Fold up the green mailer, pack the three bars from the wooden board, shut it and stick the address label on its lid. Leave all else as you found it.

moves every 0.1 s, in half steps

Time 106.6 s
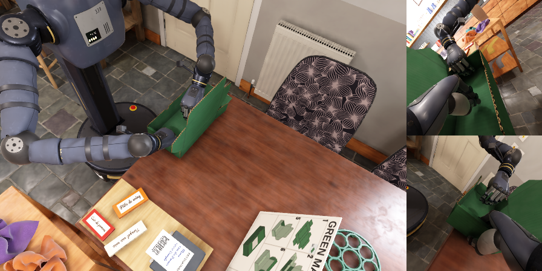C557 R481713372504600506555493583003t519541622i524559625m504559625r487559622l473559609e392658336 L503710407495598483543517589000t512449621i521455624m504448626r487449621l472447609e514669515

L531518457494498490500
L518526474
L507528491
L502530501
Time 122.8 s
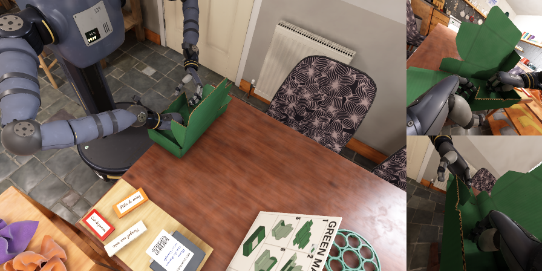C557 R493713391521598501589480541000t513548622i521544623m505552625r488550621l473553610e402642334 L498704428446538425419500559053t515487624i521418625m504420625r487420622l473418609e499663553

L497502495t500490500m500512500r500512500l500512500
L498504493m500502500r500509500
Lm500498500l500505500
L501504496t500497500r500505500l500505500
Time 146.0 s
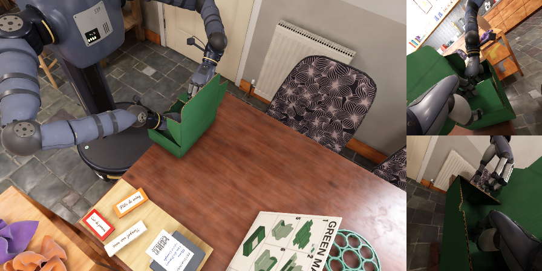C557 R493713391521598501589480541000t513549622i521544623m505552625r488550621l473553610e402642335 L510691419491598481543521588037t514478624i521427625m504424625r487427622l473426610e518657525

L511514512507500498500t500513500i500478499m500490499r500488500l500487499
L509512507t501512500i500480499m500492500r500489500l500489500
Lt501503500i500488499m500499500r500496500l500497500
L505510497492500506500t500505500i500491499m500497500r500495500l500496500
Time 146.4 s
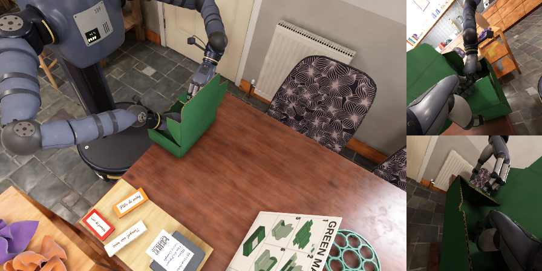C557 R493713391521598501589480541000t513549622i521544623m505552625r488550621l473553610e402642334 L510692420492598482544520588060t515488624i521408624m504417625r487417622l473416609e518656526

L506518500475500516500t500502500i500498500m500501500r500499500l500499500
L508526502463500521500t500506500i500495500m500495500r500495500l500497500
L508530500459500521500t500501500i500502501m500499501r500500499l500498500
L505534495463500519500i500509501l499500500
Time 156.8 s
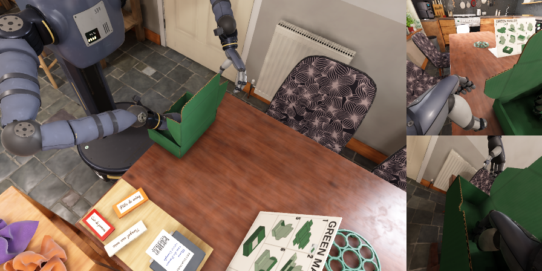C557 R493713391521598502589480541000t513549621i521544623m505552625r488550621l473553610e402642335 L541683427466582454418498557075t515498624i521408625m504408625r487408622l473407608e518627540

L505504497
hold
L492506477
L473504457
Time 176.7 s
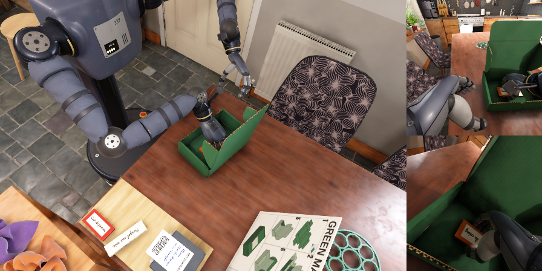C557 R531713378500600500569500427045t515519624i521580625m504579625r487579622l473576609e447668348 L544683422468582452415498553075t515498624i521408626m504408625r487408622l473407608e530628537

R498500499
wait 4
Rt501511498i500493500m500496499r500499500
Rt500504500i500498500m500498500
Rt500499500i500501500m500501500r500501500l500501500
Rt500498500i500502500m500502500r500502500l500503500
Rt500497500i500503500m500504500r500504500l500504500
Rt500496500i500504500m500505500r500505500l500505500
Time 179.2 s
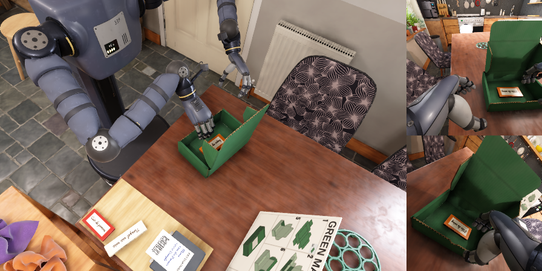C557 R513689380501600500569499427060t515510624i521584626m504585625r487585622l472587609e443658338 L544683422468582452415498553075t515498624i521408626m504408625r487408622l473407608e530628537

R413500440e416500445
R420500431e404496443
R423500428501494502500e393490447
R423502428501488502500e379482451
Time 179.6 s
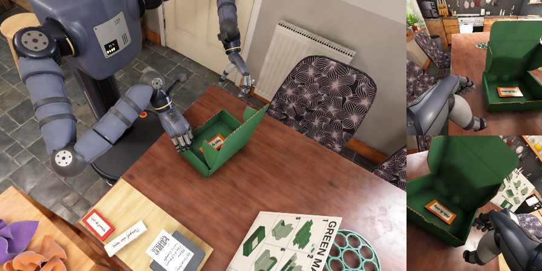C557 R495689366500600500570500429060t515510624i521584625m504585625r487585622l472587609e422657326 L544683422468582452415498553075t515498624i521408626m504408625r487408622l473407608e530629537

R423502426500482500500e365474457
R426502425500476500500e354474471
R428502425500472500500
R428500423500468500500
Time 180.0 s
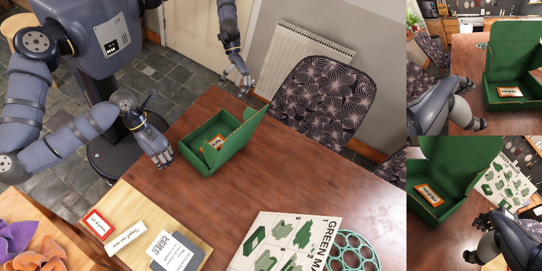C557 R479689349500600500581500442060t515510624i521584626m504585625r487585622l472587609e391651319 L544683422468582452415498553075t515498624i521408626m504408625r487408622l473407608e530628537

R429502421500464500500
R431502422500462500500
R431502422500458500500
R431500422502456501500t500499500l500501500
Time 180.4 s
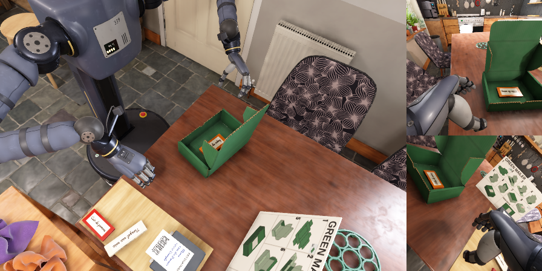C557 R463690333499600500595500468060t515510624i521584626m504585625r487585622l472587609e362637324 L544683422468582452415498553075t515498624i521408626m504408625r487408622l473407608e530628537

R436500426500454500500
R441500431500454500500i500501500m500501500r500501500
R443502436500452500500
R446500441500450500500
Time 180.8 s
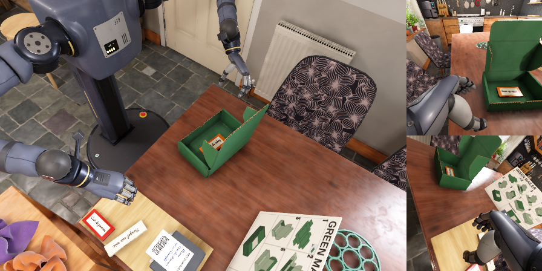C557 R450690317499600500600501502061t515509624i521585626m504585625r487586622l472588609e350628330 L544683422468582452415498553075t515498624i521408626m504408625r487408622l473407608e530628537

R452500449500448500500t500499500i500501500m500501500r500501500l500501500
R457500454500444500500
R465500463501444498500t500498500i500502500m500501500r500502500l501501500
R469500470501444498500t500499500i500501500r500501500
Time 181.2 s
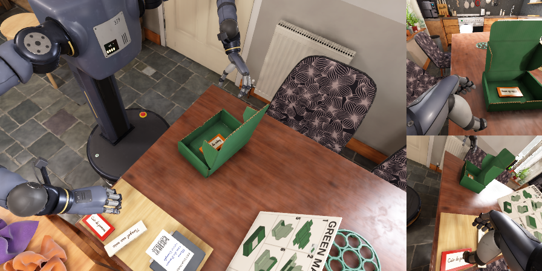C557 R440689307500600500591500540063t515508624i521586626m504586625r487587622l472589609e350628329 L544683422468582452415498553075t515498624i521408626m504408625r487408622l473407608e530628537

R472504473500444500500t500498500i500502500m500502500r500502500l500501500
R472510473499444502500t500499500i500501500m500501500r500501500
R477532479499454502500t500498500i500501500m500502500r500501500l500501500
R484564485499466502500i500501500
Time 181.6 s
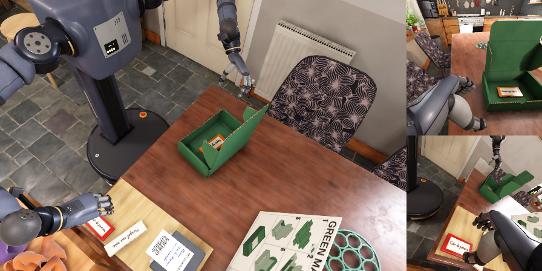C557 R435692301501600500569499572066t515506624i521588626m504587625r487588622l472590609e357634326 L544683422468582452415498553075t515498624i521408626m504408625r487408622l473407608e530628537

R488562490499480502500
R495530496
hold
hold
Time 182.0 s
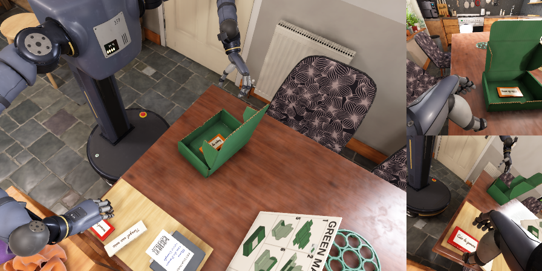C557 R433701300500600500562500578068t515506624i521588626m504588625r487588622l473589609e360637325 L544683422468582453415498553075t515498624i521408626m504408625r487408622l473407608e530628537

hold
hold
R496522499
R494542500
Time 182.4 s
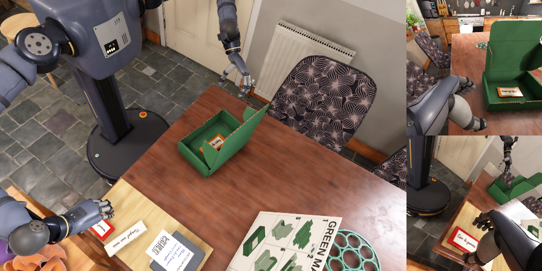C557 R433702300500600500562500578068t515506624i521588626m504588625r487588622l473589609e360637325 L544683422468582452415498553075t515498624i521408626m504408625r487408622l473407608e530628537

R494552500e507508498
R496548501500498500500e509508496
R500530500
hold
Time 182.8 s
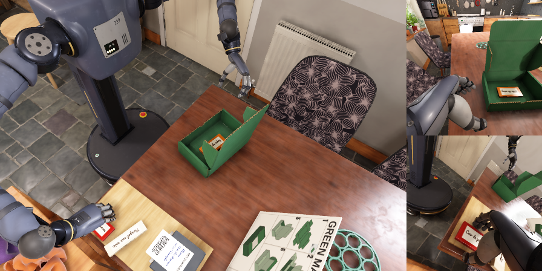C557 R432712300500600500562500579068t515506624i521588626m504588625r487588622l473589609e361639324 L544683422468582453415498553075t515498624i521408626m504408625r487408622l473407608e530629537

hold
Rt500502500i500497500m500498500r500498500l500499500
Rt501505500i500498500m500499500
Rt501512500i500495500m500497500
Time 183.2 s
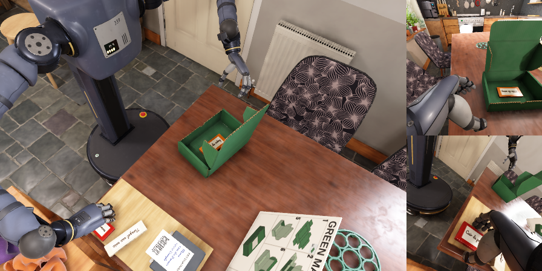C557 R432712300500600500562500579065t515507624i521586626m504588625r487587622l473586610e361639324 L544683422468582452415498553075t515498624i521408626m504408625r487408622l473407608e530629537

Rt501518499i500492500m500494500
Rt500502500i500497500m500496500r500496500l499502499
Rt499497500i500495500m500494500r500489500l499494499
Ri499500500m500495500r500494500
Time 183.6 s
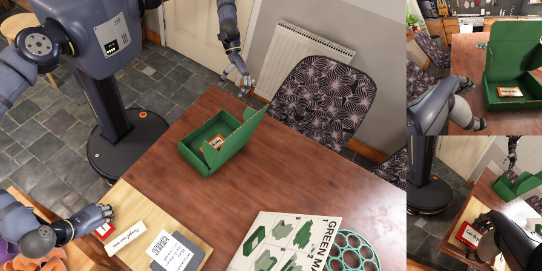C557 R432712300500600500562500579052t515515624i521582626m504581625r487580622l473581611e361639324 L544683422468582452415498553075t515498624i521408626m504408625r487408622l473407608e530629537

Rt500498500i499500500m500495500r500495500
Ri500501500m500495500r500497500
Rt500506500i500496500m500499500l500499500
Rt501513498i500492499m500499499r500498500
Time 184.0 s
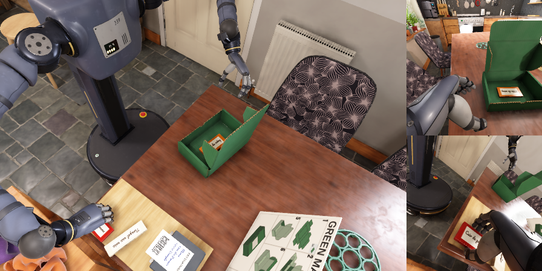C557 R432712300500600500562500579049t515515624i521581626m504578625r487577622l473578609e361639324 L544683422468582452415498553075t515498624i521408626m504408625r487408622l473407608e530629537

Rt501518497i500490499m500498499
Rm500495499r500496499
Rt500516497i500491499m500492499l500497500
hold
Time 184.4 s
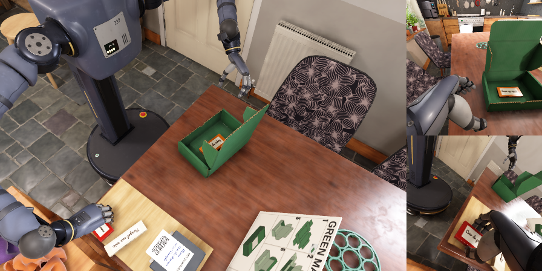C557 R432712300500600500562500579045t516518624i521579625m504578625r487576621l473576610e361639324 L544683422468582452415498553075t515498624i521408626m504408625r487408622l473407608e530629537

hold
R502456501500506500500
R503414503500514500500
R509414511500530500500
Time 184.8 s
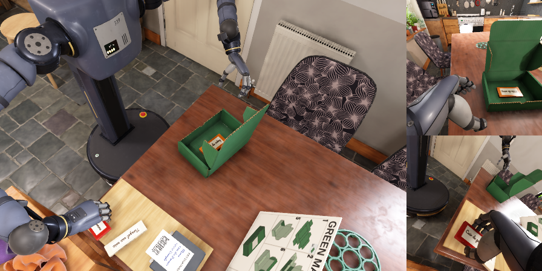C557 R433700301500600500568500573045t516518624i521579625m504577625r487576621l473575610e359636325 L544683421468582453415498553075t515498624i521408626m504408625r487408622l473407608e530629537

R517442519500546500500
R521464521500556500500
R522476519500556500500
R521482521501556498500t498516497
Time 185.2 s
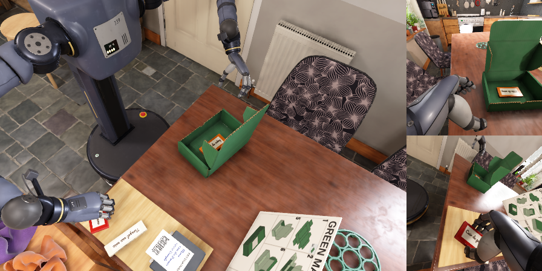C557 R437693305500600500591501541045t516518624i521578625m504577625r487576621l473575610e350629329 L544683422468582453415498553075t515498624i521408626m504408625r487408622l473407608e530629537

R524484526501556498500
R530488533500558500500
R538488540500556500500
R546490549500552500500
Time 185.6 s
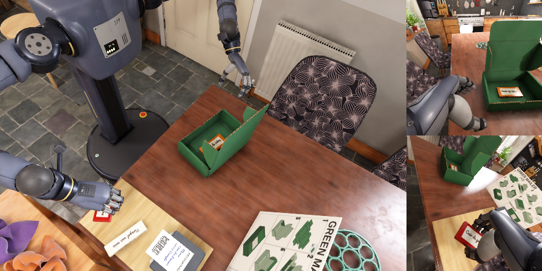C557 R444690313499600500600501500045t515518624i521578625m504577625r487576621l473575610e346625332 L544683422468582453415498553075t515498624i521408626m504408625r487408622l473407608e530629537

R553490557500548500500
R559494565500546500500
R565494571500546500500
R570496574501544498500
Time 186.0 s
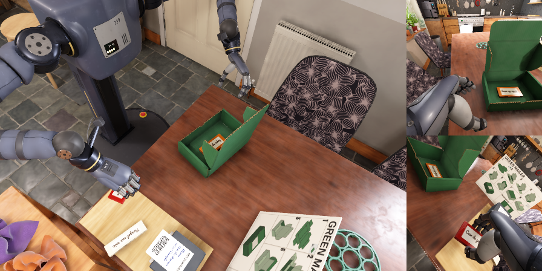C557 R458689327499600500594501467045t515518624i521578625m504577625r487576621l473575610e353631328 L544683422468582453415498553075t515498624i521408626m504408625r487408622l473407608e530629537

R574496575501540498500e597564459
R574496577500534500500
R575496580498532499500
R575500582498530499500
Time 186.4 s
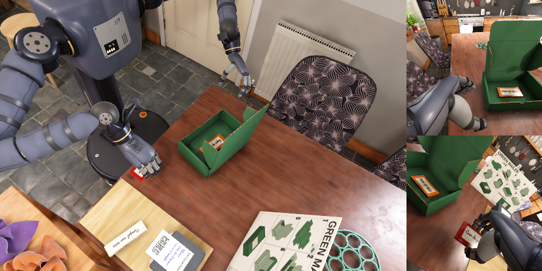C557 R474689344500600500582500443045t515518624i521578625m504577625r487576621l473575610e378646320 L544683422468582453415498553075t515498624i521408626m504408625r487408622l473407608e530628537

R575500580500526500500
R576500578500524500500e653548517
R576500578500520500500e648536530
R578498578499516502500e642528542
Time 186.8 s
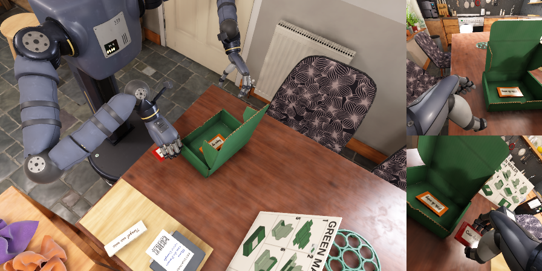C557 R490689361500600500572500430045t515518624i521578625m504577625r487576621l473575610e411658323 L544683422468582453415498553075t515498624i521408626m504408625r487408622l473407608e530628537

R578498576499512502500e631520552
R579498574500506500500e613512555
R582502571e600506558
R587502560e588498556
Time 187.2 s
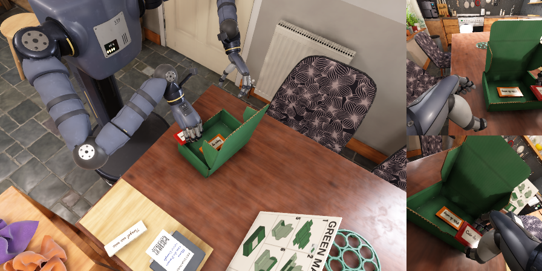C557 R508689377500600500569500427045t515518624i521578625m504577625r487576621l473575610e436661335 L544683422468582453415498553075t515498624i521408626m504408625r487408622l473407608e530628537

R593504547e578488553
R593512522e562468536
R589528488e538474521
R566554471e513502514
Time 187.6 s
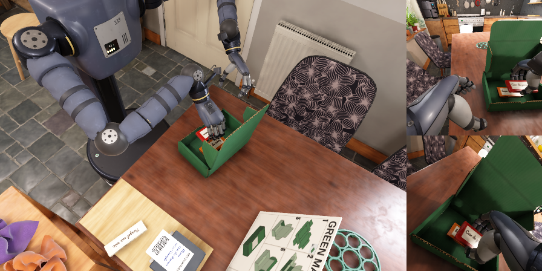C557 R528693379499600500569500427045t515518624i521578625m504577625r487576621l473575610e450656344 L544683422468582452415498553075t515498624i521408626m504408625r487408622l473407608e530628537

R533584478501500498500e495530511
R509586490e487536509
R501562496e488526505
R499532498
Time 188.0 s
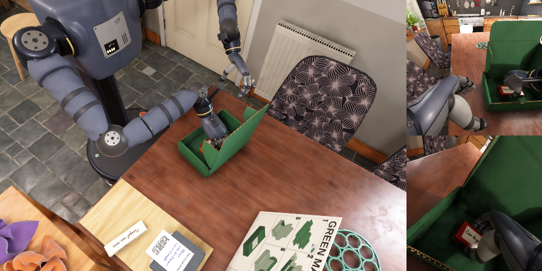C557 R531709378500600500569500427045t515518624i521578625m504577625r487576621l473575610e449662346 L544683422468582452415498553075t515498624i521408626m504408625r487408622l473407608e530628537

hold
R498502499
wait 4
Rt499508499i500496500m500497499r501498500
Rt499500500i500499500m500499500r500499500
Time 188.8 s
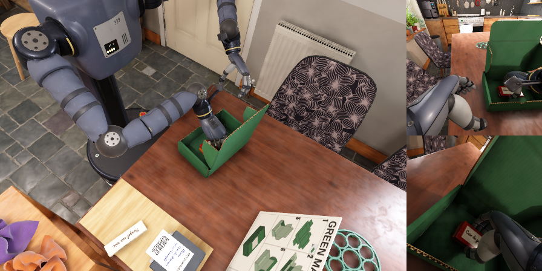C557 R530709378500600500569500427046t515517624i521578625m504577625r487576621l473575610e449663346 L544683422468582452415498553075t515498624i521408626m504408625r487408622l473407608e530628537

Rt500499500i500502500m500502500r500502500l500502500
Rt500498500i500503500m500503500r500503500l500503500
Rt500497500i500504500m500504500r500504500l500505500
Rt500493500i500506500m500506500r500507500l500507500
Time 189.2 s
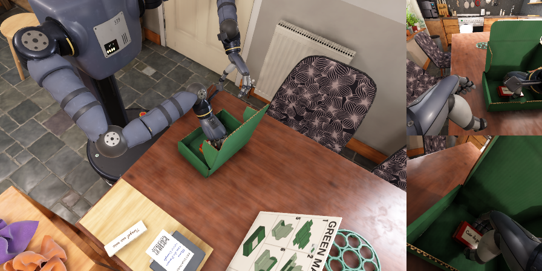C557 R530709378500600500569500427051t515515624i521581625m504580625r487579622l473578610e449663346 L544683422468582452415498553075t515498624i521408626m504408625r487408622l473407608e530628537

Rt500494500i500503500m500504500l500506500
Rl500504500
Rt500499500l500504500
hold
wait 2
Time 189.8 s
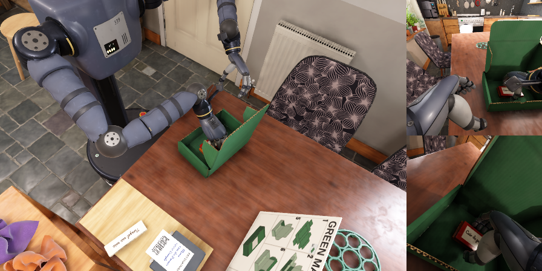C557 R530709378500600500569500427061t515509624i521585625m503584625r487585622l472587610e449663346 L544683422468582452415498553075t515498624i521408626m504408625r487408622l473407608e530628537

R498454501
R490410506
R468404518
R443428525e497476482
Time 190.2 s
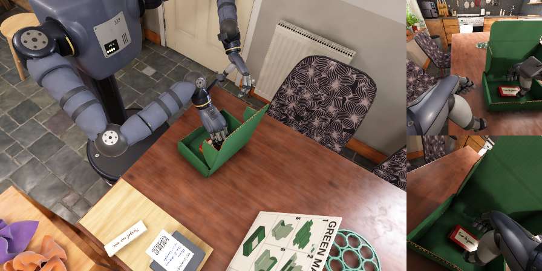C557 R527695380500600500569500427061t515509624i521585625m504584625r487585622l472587610e450658344 L544683422468582452415498553075t515498624i521408626m504408625r487408622l473407608e530628537

R420456511e473490470
R406478486e450500457
R403494460e428504446
R409498441e413500442
